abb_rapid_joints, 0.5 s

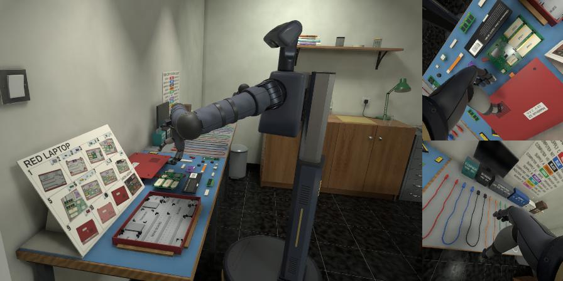R joints 13 49 -5 135 41 -96 35, 441 -289 174, 0 0 -100, 100 0 0, 96, tips 15 -12 123, 21 106 124, 4 106 125, -13 107 122, -28 104 102. L joints 62 54 -73 111 67 -87 -117, 507 267 91, 67 11 -73, 72 11 68, 59, tips 15 -10 124, 21 -83 126, 4 -85 125, -12 -85 122, -28 -88 109. Torso joints 707. Base. Camera -170 1222 522, 40 -87 -29, -90 -43 4
T_ROB_R: MoveAbsJ [13.2,49.1,-4.8,135.5,41.2,-95.9,35.3], vmax, fine, tool0;
T_ROB_R: g_MoveTo 96.0;
T_ROB_R: Set_thumb [15.0,-12.1,123.0];
T_ROB_R: Set_index [21.1,105.7,124.2];
T_ROB_R: Set_middle [4.0,106.4,125.3];
T_ROB_R: Set_ring [-12.5,106.8,121.6];
T_ROB_R: Set_little [-28.2,104.4,102.2];
T_ROB_L: MoveAbsJ [61.8,54.2,-73.0,110.5,67.4,-87.4,-116.9], vmax, fine, tool0;
T_ROB_L: g_MoveTo 59.4;
T_ROB_L: Set_thumb [15.2,-9.8,124.4];
T_ROB_L: Set_index [21.0,-83.3,125.5];
T_ROB_L: Set_middle [4.1,-85.1,125.3];
T_ROB_L: Set_ring [-12.5,-85.4,121.6];
T_ROB_L: Set_little [-27.5,-87.9,109.2];
Set_torso [707.1];
Set_base [0.0,0.0,0.0];

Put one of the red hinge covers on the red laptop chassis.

T_ROB_R: MoveAbsJ [13.2,49.1,-4.8,135.4,41.2,-95.9,35.3], vmax, fine, tool0;
T_ROB_R: Set_thumb [14.9,-12.0,123.1];
T_ROB_R: Set_index [21.1,105.6,124.3];
T_ROB_R: Set_middle [3.9,106.3,125.3];
T_ROB_R: Set_ring [-12.6,106.7,121.6];
T_ROB_R: Set_little [-28.2,104.3,102.2];
T_ROB_L: MoveAbsJ [60.2,53.9,-73.8,109.5,65.7,-85.4,-117.2], vmax, fine, tool0;
T_ROB_L: g_MoveTo 27.2;
T_ROB_L: Set_thumb [15.2,-25.9,124.5];
T_ROB_L: Set_index [21.0,-67.2,125.7];
T_ROB_L: Set_middle [4.1,-69.4,125.4];
T_ROB_L: Set_ring [-12.5,-69.7,121.6];
T_ROB_L: Set_little [-27.5,-70.8,109.3];
